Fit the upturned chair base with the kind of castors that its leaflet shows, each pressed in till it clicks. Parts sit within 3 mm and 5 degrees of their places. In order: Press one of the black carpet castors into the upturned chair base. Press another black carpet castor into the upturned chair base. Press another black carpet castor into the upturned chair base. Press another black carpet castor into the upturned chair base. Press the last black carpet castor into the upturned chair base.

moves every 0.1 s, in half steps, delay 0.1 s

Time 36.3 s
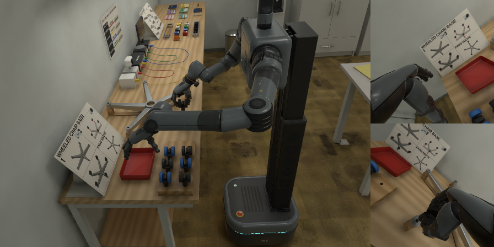C537 R477725593506600501400506506045t517516624i526578625m506578625r486542556e557692659 L438699469501600500600499498096t517513622i529394623m506393625r482393621e544640437

R503510501
R502510499
R500510500
R500510500
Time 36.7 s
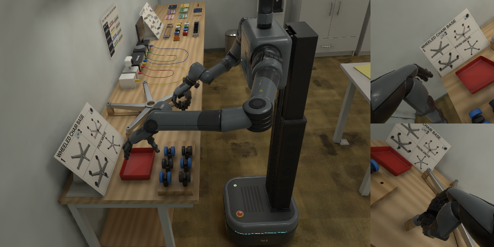C537 R477727593506600500400506506045t517516624i526578625m506578625r486542556e558693659 L438698469501600500600499498096t517513622i529394623m506393625r482393621e544640437

R500510500
R500510500
R500510500
R500510500
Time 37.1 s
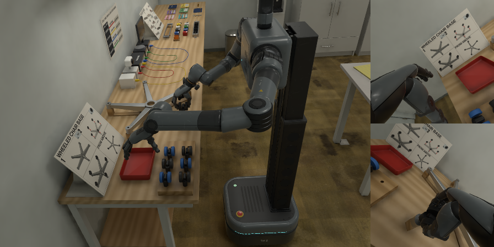C537 R477730593506600500400506506045t517516624i526578625m506578625r486542556e559693659 L438698469501600500600499498096t517513622i529394623m506393625r482393621e544640437

R500510500
R500510500e497496505
R500510500
R501510502
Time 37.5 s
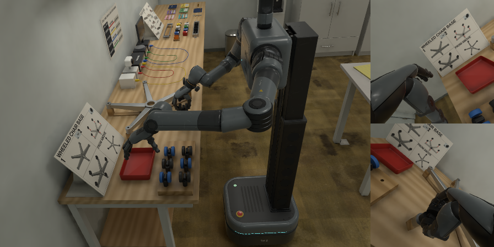C537 R477732593506600500400506506045t517516624i526578625m506578625r486542556e559693659 L438699469501600500600499498096t517513622i529394623m506393625r482393621e544640437

R500510500
R500512500
R502516499
R500500500
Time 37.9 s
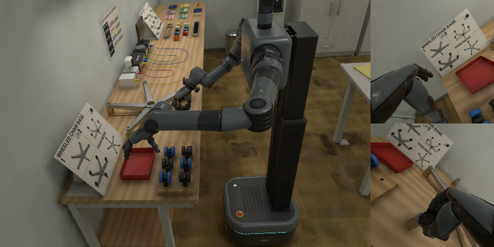C537 R477733593505600500400505506045t517516623i526578625m506577625r486542556e559693659 L438698469500600500600500498096t517513622i529394623m506393625r482393621e544640437

hold
hold
hold
hold
